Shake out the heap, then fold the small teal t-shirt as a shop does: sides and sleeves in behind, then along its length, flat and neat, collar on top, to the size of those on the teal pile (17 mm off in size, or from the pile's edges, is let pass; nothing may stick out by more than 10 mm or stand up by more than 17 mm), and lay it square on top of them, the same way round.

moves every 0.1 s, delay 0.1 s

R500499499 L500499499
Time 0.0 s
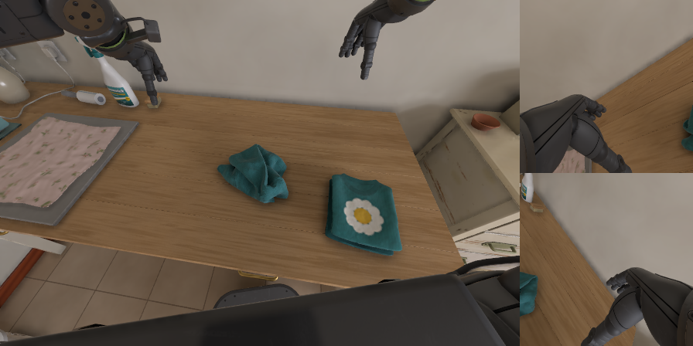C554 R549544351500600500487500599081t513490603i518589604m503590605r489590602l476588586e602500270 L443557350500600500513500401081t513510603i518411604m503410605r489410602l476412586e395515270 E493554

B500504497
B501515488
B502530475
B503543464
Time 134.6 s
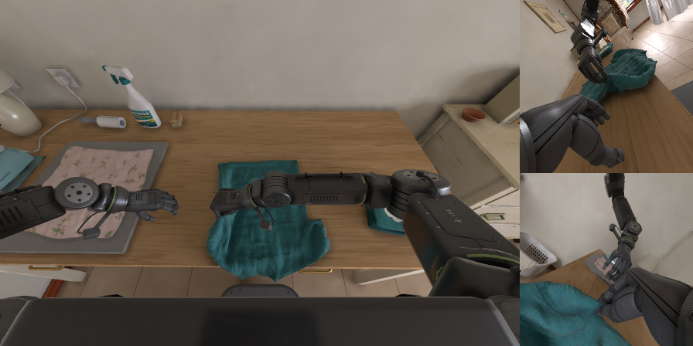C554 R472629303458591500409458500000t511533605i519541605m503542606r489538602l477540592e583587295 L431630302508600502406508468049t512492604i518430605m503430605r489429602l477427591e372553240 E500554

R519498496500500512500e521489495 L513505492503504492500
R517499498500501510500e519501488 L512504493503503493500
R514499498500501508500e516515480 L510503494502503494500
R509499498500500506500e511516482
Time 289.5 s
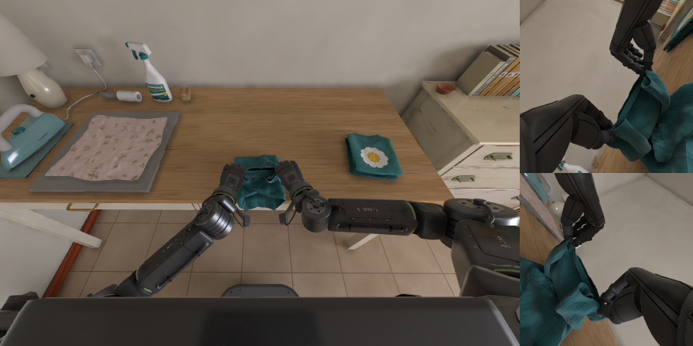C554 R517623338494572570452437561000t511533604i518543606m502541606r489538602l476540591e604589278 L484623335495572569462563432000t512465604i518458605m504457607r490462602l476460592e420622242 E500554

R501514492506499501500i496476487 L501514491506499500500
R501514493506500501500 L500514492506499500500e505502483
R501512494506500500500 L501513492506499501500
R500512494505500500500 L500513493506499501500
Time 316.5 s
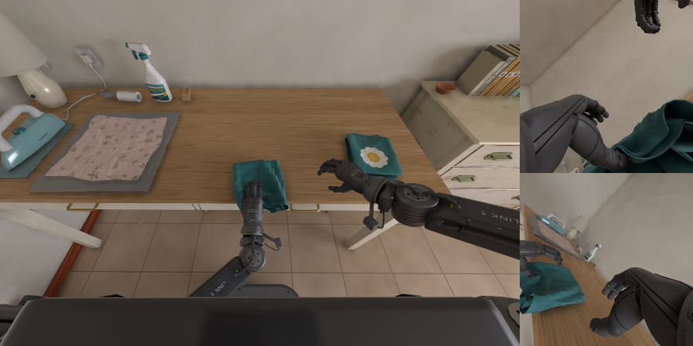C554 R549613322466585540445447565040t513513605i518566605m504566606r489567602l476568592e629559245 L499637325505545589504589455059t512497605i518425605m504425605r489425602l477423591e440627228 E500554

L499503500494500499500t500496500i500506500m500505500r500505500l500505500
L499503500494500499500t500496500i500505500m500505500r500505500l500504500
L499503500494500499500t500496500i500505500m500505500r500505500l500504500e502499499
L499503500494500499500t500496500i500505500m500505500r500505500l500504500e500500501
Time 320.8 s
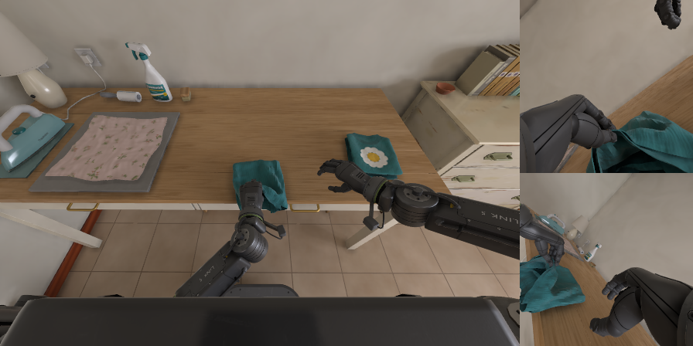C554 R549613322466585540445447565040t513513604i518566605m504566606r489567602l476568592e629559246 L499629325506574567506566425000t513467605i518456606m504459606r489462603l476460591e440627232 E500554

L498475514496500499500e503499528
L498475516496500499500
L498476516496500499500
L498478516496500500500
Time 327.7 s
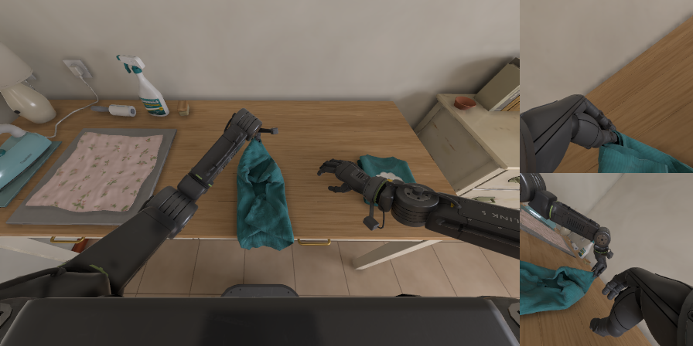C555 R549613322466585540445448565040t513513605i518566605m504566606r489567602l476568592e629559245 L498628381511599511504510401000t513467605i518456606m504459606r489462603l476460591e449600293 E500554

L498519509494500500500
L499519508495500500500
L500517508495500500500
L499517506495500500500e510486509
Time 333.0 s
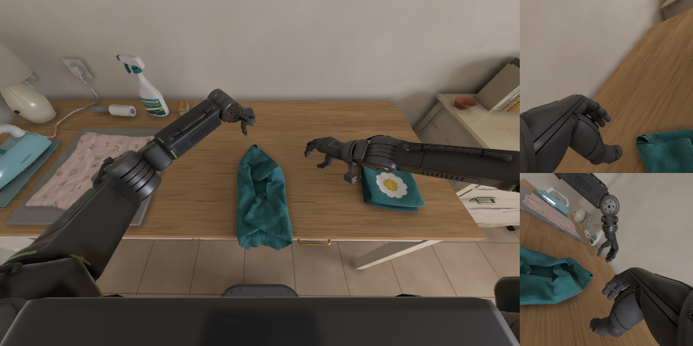C555 R544617345478595523434468568040t513513605i518566605m504566606r489567602l476568592e619551274 L490621386508599507462510408040t512487604i518434606m503434606r490434602l477433591e431582302 E500554

R497500510498499498500 L493497487503509501500
R497501509498499498500 L493497488502508500500
R497501509498499498500 L493498488502507500500
R497500508498499498500 L494498489502506500500
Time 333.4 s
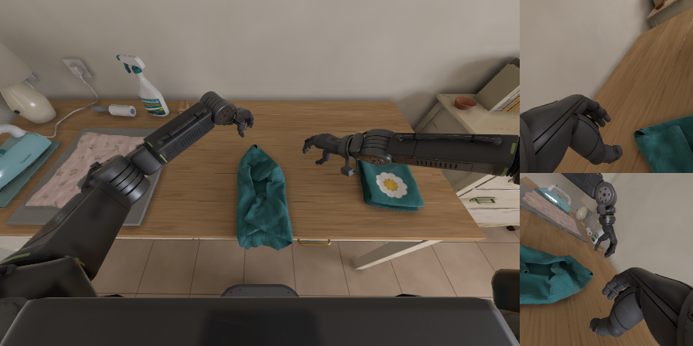C555 R543618349480596520432472568040t513513605i518566605m504566606r489567602l476568592e615546279 L488620382508599510452513413040t512487604i518434606m503434606r490434602l477433591e425583300 E500554

R497500508 L494499489502506501500
R498500506499500498500 L495499490502506501500
R499500505499500498500 L495499491
L497499494501503500500
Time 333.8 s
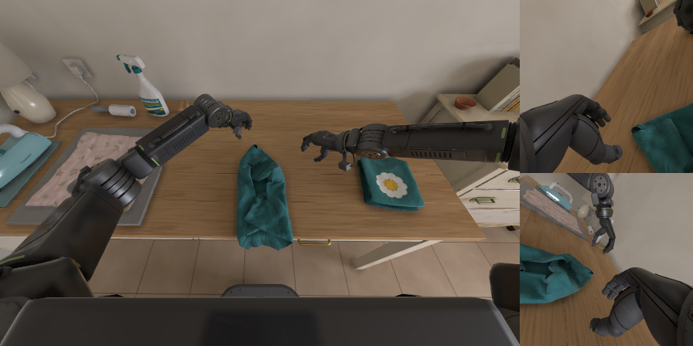C555 R543618352481597518431474568040t513513605i518566605m504566606r489567602l476568592e612542283 L486619379508599512446514417040t512487604i518434606m503434606r490434602l477433591e421584298 E500554

R499499501
L499499498
hold
hold
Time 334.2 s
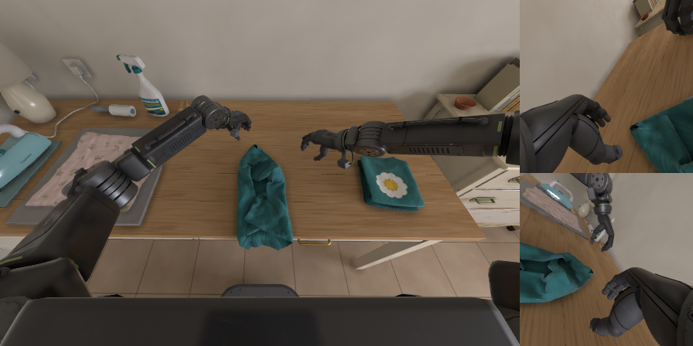C555 R543618353482597517431475568040t513513605i518566605m504566606r489567602l476568592e610540285 L485619378508599513444515418040t512487604i518434606m503434606r490434602l477433591e419584297 E500554

hold
B503500500
B513500500
B525501500
B536501501
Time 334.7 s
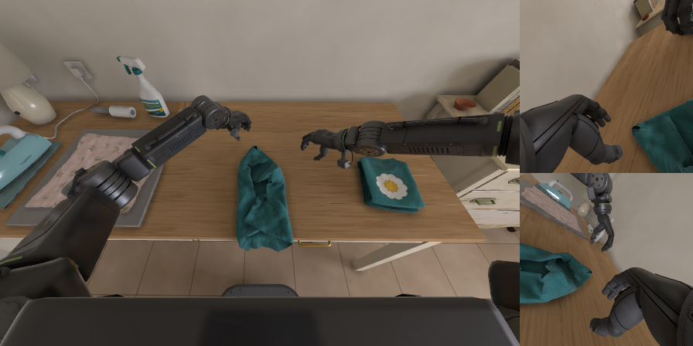C554 R543617354483597518431475568040t513513604i518566605m504566606r489567602l476568592e610540286 L485619379508599513444515418040t512487604i518434606m503434606r490434602l477433591e419584298 E500554

B542502501
B542502501
B536501500
B525500500
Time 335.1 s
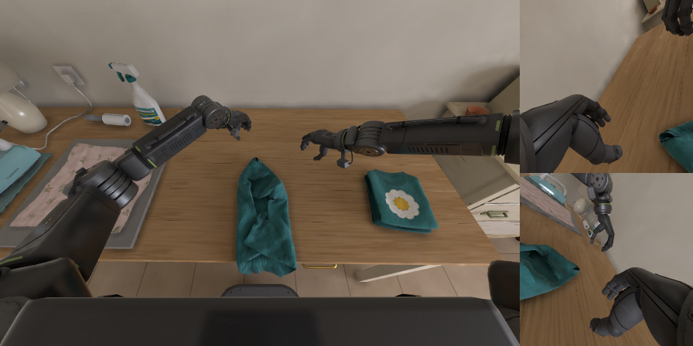C555 R543619353483597517431476568040t513513605i518566605m504566606r489567602l476568592e610540282 L485620378508599512444514418040t512487604i518434606m503434606r490434602l477433591e420584294 E500554

B512500500
hold
hold
hold
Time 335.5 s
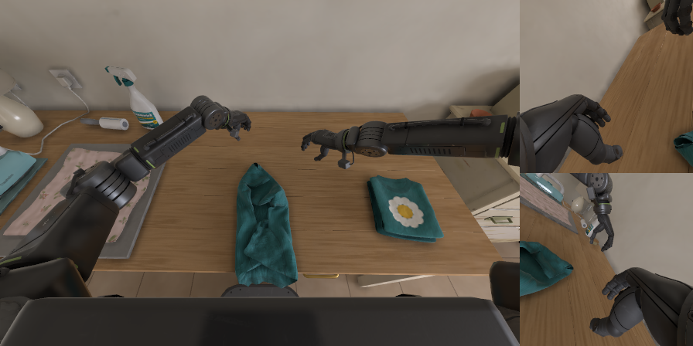C555 R543618352483597517431475568040t513513605i518566605m504566606r489567602l476568592e610540284 L485619377508599513444515418040t512487604i518434606m503434606r490434602l477433591e419584296 E500554

hold
hold
hold
hold
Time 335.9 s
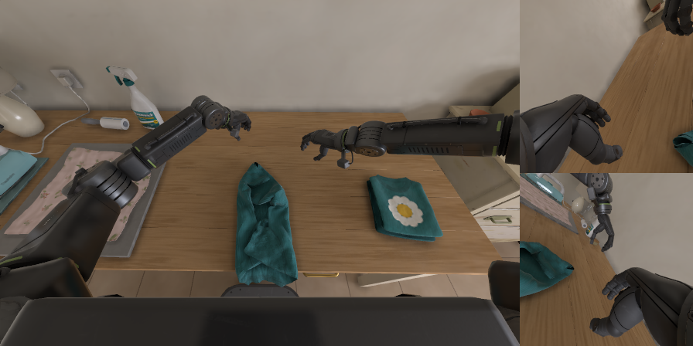C555 R543618353483597517431476568040t513513605i518566605m504566606r489567602l476568592e610540285 L485619378508599512444515418040t512487604i518434606m503434606r490434602l477433591e419584297 E500554

hold
hold
hold
R494501497 L496499498
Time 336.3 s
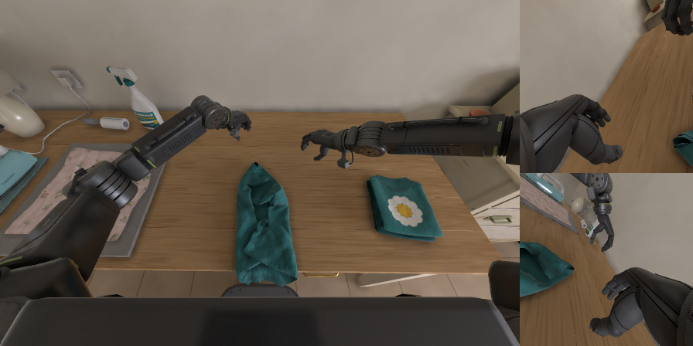C555 R543618353483597517431475568040t513513605i518566605m504566606r489567602l476568592e610540285 L485619378508599512444515418040t512487604i518434606m503434606r490434602l477433591e419584297 E500554

R491501494501501501500 L493499496500501500500
R487502491501502501500 L489498494501502499500
R486501491502503501500 L488498493501503499500
R484502491502504501500 L486499492501503499500
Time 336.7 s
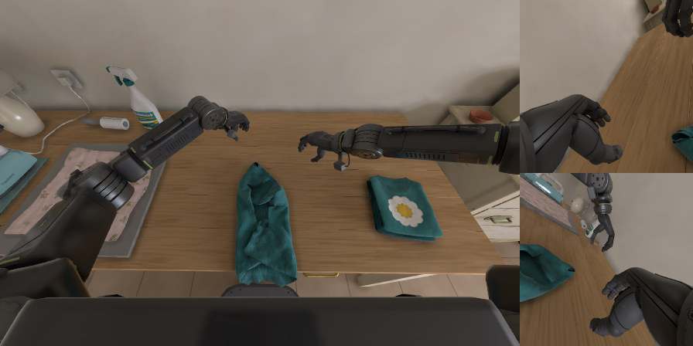C555 R540619351482597518432475569040t513513604i518566605m504566606r489567602l476568592e612545284 L483619377509599513443515419040t512487604i518434606m503434606r490434602l477433591e417584296 E500554

R482503491502504502500 L485499492501503499500
R480504490502504502500 L482499491501504499500
R478504490503504502500 L481498491501504499500
R477505490503505502500 L479498490501504499500
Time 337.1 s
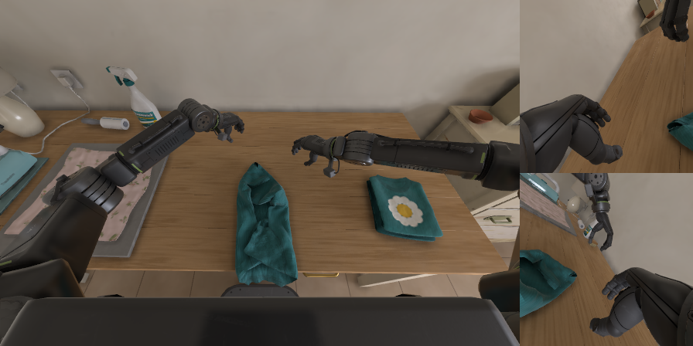C555 R535620349482596520435473571040t513513604i518566605m504566606r489567602l476568592e613555282 L479619375510599514441517421040t512487604i518434606m503434606r490434602l477433591e413584293 E500554

R475506490503505503500 L479498489501504499500
R474507490503505503500 L479499489500505499500
R473507490503505503500 L478498489501505499500
R472507491503505503500 L477498489501505499500
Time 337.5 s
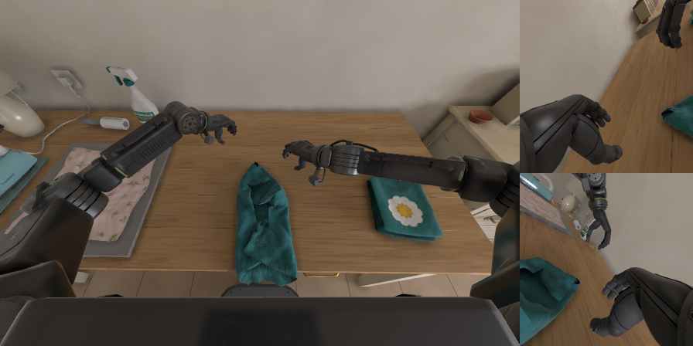C555 R526622346480595525440468574040t513513604i518566605m504566606r489567602l476568592e612564282 L471618371512598514436518425040t512487604i518434606m503434606r490434602l477433591e406584289 E500554

R470507492503504502500 L477498488501505499500
R468508493503504502500 L477498488501505499500
R467510493 L477498488501505499500
R468511494502503502500 L477498489501505499500
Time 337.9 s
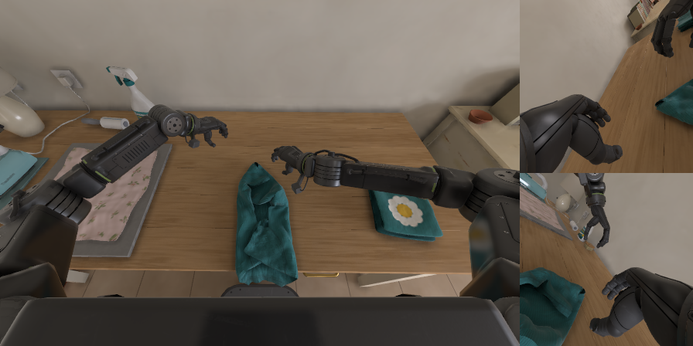C555 R516625344479594529445465576040t513513604i518566605m504566606r489567602l476568592e607573285 L464618368514598515432520429040t512487604i518434606m503434606r490434602l477433591e400583285 E500554

R471511495502502502500e478520510 L477498489501505499500
R478513496502502502500 L478499489501504499500
R485514497502502501500 L478498489501504499500
R491516498 L480498489501504499500
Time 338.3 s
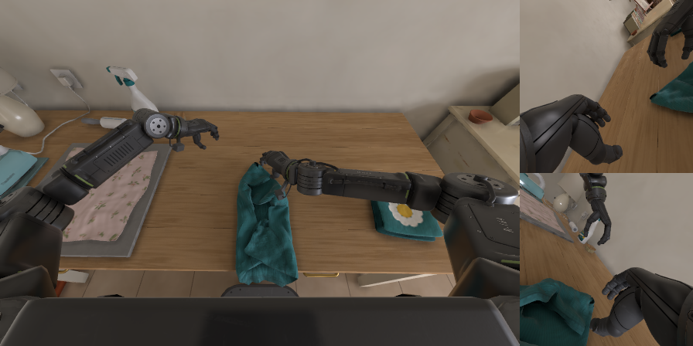C555 R507629343478592531447462576040t513513605i518566605m504566606r489567602l476568592e600580288 L456618365516598515429522433040t512487604i518434606m503434606r490434602l477433591e395582280 E500554

R494518500 L481498490500504499500
R496519501 L483498491500504499500
R498521502 L483498491500504499500
R499520503 L485499492501504499500
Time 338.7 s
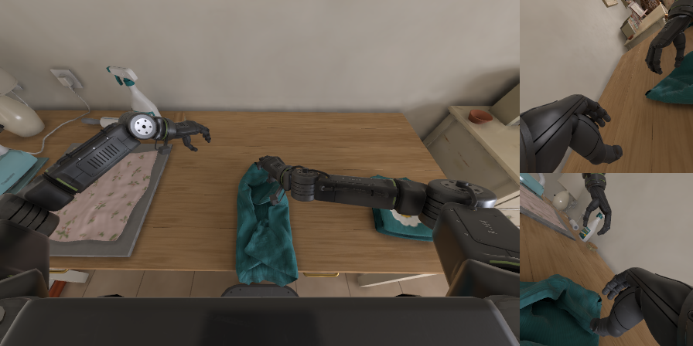C555 R505634343479592532448461576040t513513605i518566605m504566606r489567602l476568592e597585288 L450617362517597515427523436040t512487604i518434606m503434606r490434602l477433591e391581276 E500554

R500520503 L486499492501503499500
R500518503 L488499493501502499500
R500516502 L491499494500502499500
R500510501 L494499496
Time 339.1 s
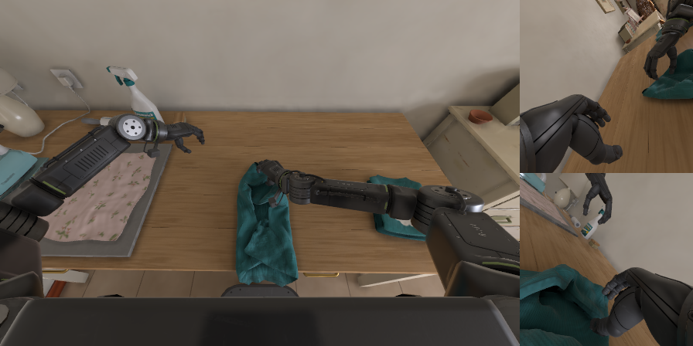C555 R504642344478592532448461576040t513513605i518566605m504566606r489567602l476568592e594589287 L445617359519597516425525439040t512487604i518434606m503434606r490434602l477433591e389580272 E500554

L497499498500501500500
hold
R501500499
hold
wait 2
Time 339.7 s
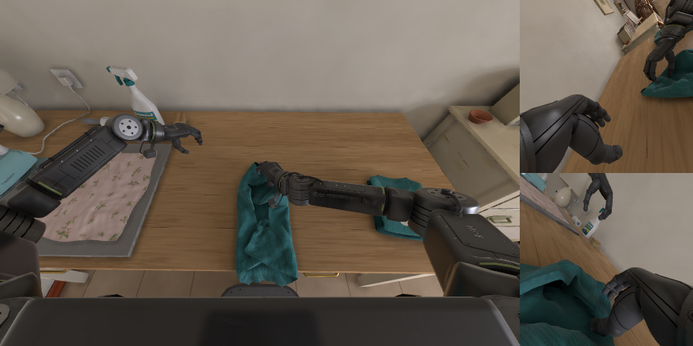C555 R504644345478592532448461576040t513513605i518566605m504566606r489567602l476568592e593591286 L444617359520597515424525440040t512487604i518434606m503434606r490434602l477433591e388580271 E500554

hold
R502499500e500496503 L502498499
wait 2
L502499498
hold
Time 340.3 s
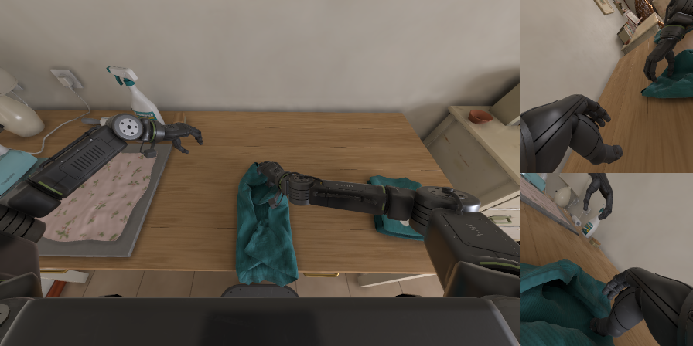C555 R505644345478592532448461576040t513513605i518566605m504566606r489567602l476568592e594590287 L444617359520597515424525440040t512487604i518434606m503434606r490434602l477433591e388580272 E500554

hold
hold
R499501500
R498503502
R497503504
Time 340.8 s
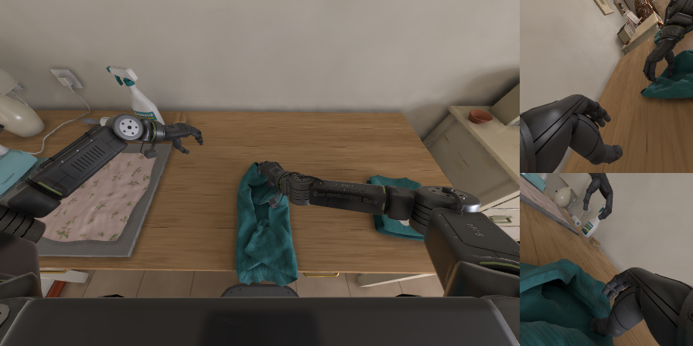C555 R505644345478592532448461576040t513513605i518566605m504566606r489567602l476568592e594590287 L444617359520597515424525440040t512487604i518434606m503434606r490434602l477433591e388580272 E500554

R496502505
R495500506
R494500507
R495500508
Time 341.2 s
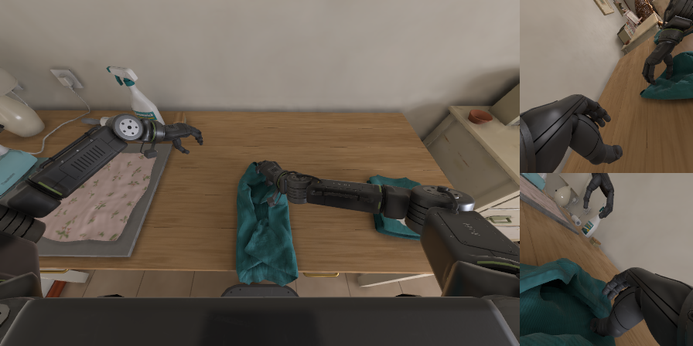C555 R503645347478592532448461576040t513513604i518566605m504566606r489567602l476568592e592591288 L444617359520597515424525440040t512487604i518434606m503434606r490434602l477433591e388580272 E500554

R496500506
R498500504
hold
hold
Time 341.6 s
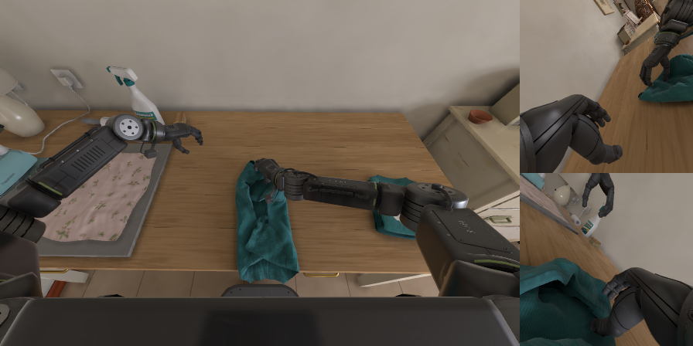C555 R502645349479592532448461576040t513513604i518566605m504566606r489567602l476568592e590590289 L444617359520597515424525440040t512487604i518434606m503434606r490434602l477433591e388580272 E500554

hold
Rt500503500i500497500m500497500r500497500l500498500
Rt500505500i500495500m500494500r500495500l500496500
R501500498i500495500r500495500l500496500
R501500498t500505500i500495500m500494500r500495500l500496500
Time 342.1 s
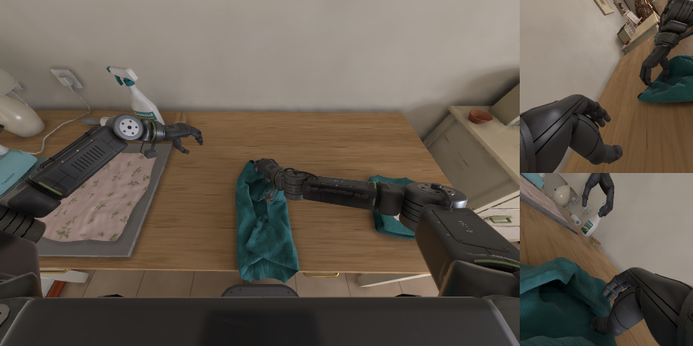C555 R502645349479592532448461576033t513516605i518562605m504562606r489563602l476565592e590591289 L444617359520597515424525440040t512487604i518434606m503434606r490434602l477433591e388580272 E500554

Rt500504500i500495500m500494500r500495500l501496500
R501500498t500504500i500495500m500494500r500495500l501495500
Rt500504500i500495500m500494500r500495500l500495500
R501500498t500505500i500495500m500494500r500495500l500495500
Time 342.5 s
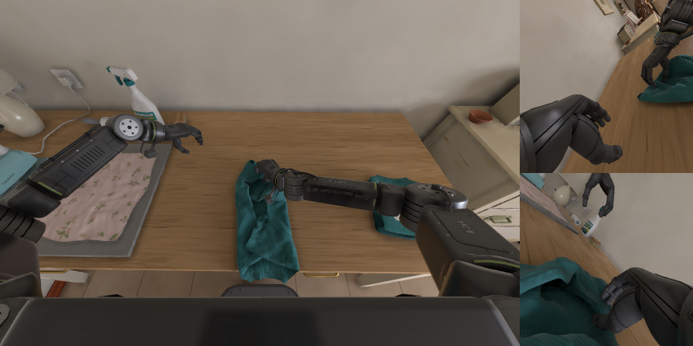C555 R502645349479592532448461576022t513521605i518556605m504554606r489557602l477559592e590591289 L444617359520597515424525440040t512487604i518434606m503434606r490434602l477433591e388580272 E500554

R502500498500500501500t500505500i500495500m500494500r500495500l500495500
Rt500505500i500495500m500494500r500495500l500494500
Rt500505500i500495500m500494500r500495500l500494500
R501499498t499505500i500494500m500494499r500495500l500494500
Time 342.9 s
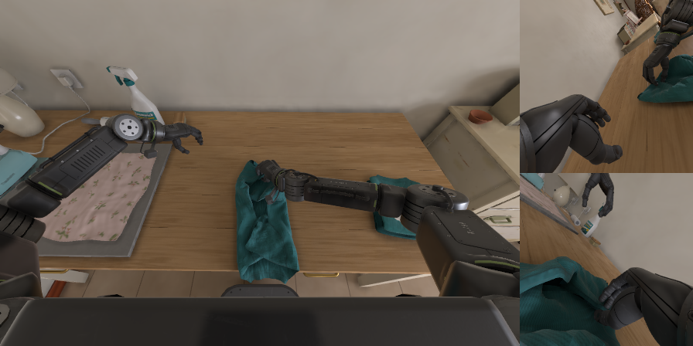C555 R502645348478592532449461576009t513526605i518550606m504547606r489550602l477553592e590591288 L444617359520597515424525440040t512487604i518434606m503434606r490434602l477433591e388580271 E500554

Rt499505500i500494500m500494499r500495500l500494500
R501500498t500505500i500494500m500494500r500495500l500494500
R501500498t500506500i500494499r500494500l500494500
Rt500507499i500494498r500494500l501494500
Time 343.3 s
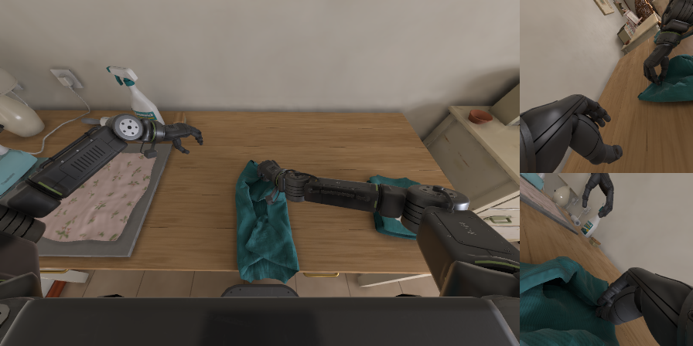C555 R502645348478592532449461576000t512530605i518544606m504541606r489544602l476545592e591591288 L444617359520597515424525440040t512487604i518434606m503434606r490434602l477433591e388580271 E500554

Rt500509499r500495500
Rt501512496i499493497m500495497
Rt503526489i498486494m501491495
Rt505537479i497480490m501487493
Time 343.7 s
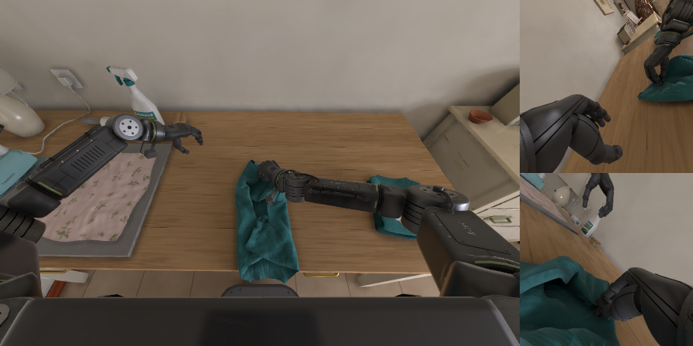C555 R502645348478592532449461576000t512532606i518542605m504541607r489539603l477540592e591591288 L444617359520597515424525440040t512487604i518434606m503434606r490434602l477433591e388580272 E500554

Rt506539476i497478488m500487492
hold
Rt506538477
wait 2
R500496499500498499500
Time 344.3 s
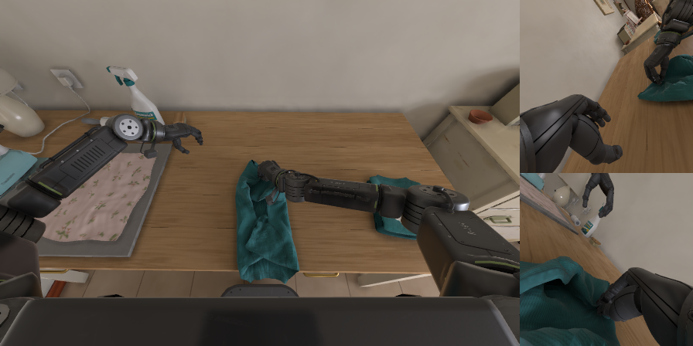C555 R502645348478592532449461576000t512534605i518541605m503541607r489538602l477540592e591591288 L444617359520597515424525440040t512487604i518434606m503434606r490434602l477433591e388580272 E500554

R500493500499497498500
R499489500497496498500
R498487501496495497500
R497486501496494497500
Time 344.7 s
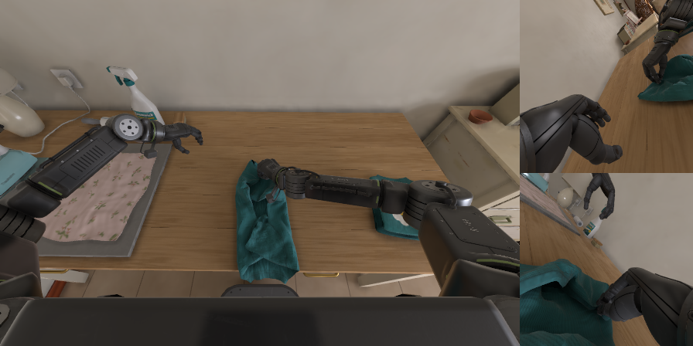C555 R502643348479593530445463575000t512534605i518541605m503541607r489538602l477540592e591589289 L444617359520597515424525440040t512487604i518434606m503434606r490434602l477433591e388580272 E500554

R496485501496494496500
R495484501495493496500
R494483502494493495500
R493483502494492495500
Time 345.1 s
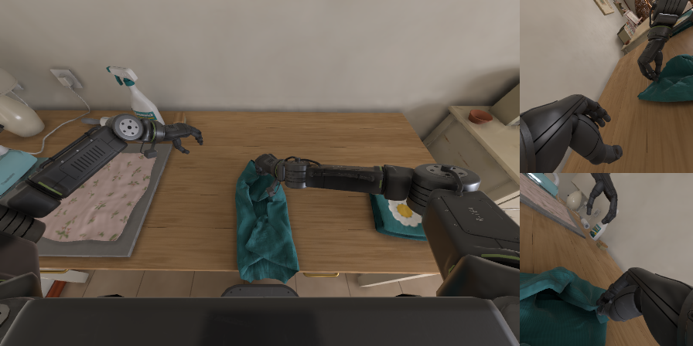C555 R500639349481595523439470573000t512534605i518541605m503541607r489538602l477540592e590581294 L444617359520597515424525440040t512487604i518434606m503434606r490434602l477433591e388580271 E500554

R492483503494492494500e487462521
R491482503494492494500e484459521
R489482504494491493500
R488482505494491493500
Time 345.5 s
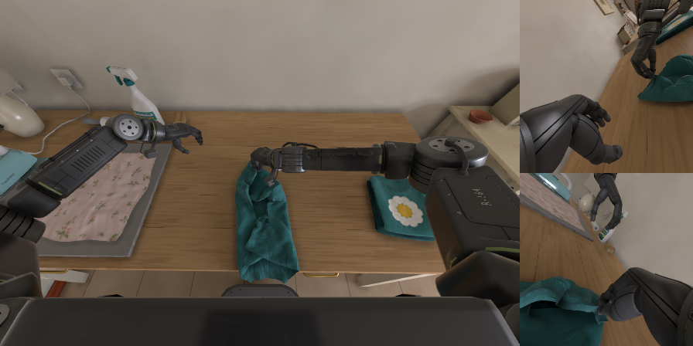C555 R498633349485598515430479568000t511534605i518541605m503541607r489538602l477540592e587570301 L444617359520597515424525440040t512487604i518434606m503434606r490434602l477433591e388580271 E500554

R486483505494491493500
R485485506494491493500
R485488506494491493500
R485491506495491493500
